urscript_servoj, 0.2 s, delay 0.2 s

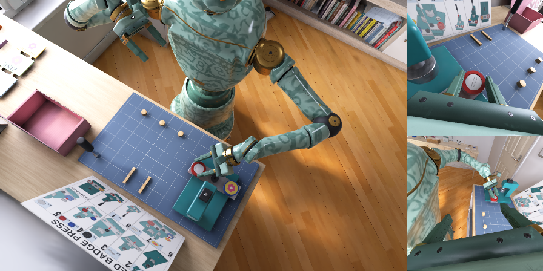R joints 82 51 -20 141 -89 85 -39, 335 -95 1140, 11 87 -48, 93 8 36, 110. L joints 83 73 -74 121 -105 43 -15, 547 218 917, 52 -60 -61, -75 -66 1, 47. Torso joints 210. Base. Camera 760 278 1815, -34 -11 -93, -49 87 8
servoj([1.4266, 0.8968, -0.3486, 2.4586, -1.5608, 1.4849, -0.6874]) # right
rq_move(0) # right
servoj([1.4513, 1.2785, -1.2980, 2.1052, -1.8348, 0.7434, -0.2586]) # left
rq_move(147) # left
set_torso([0.210])
set_base([0.000, 0.000, 0.0000])

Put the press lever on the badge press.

servoj([1.4251, 0.8976, -0.3481, 2.4579, -1.5603, 1.4848, -0.6892]) # right
servoj([1.4641, 1.2461, -1.2935, 2.1119, -1.8858, 0.7679, -0.2043]) # left
set_base([0.000, 0.000, 0.0002])
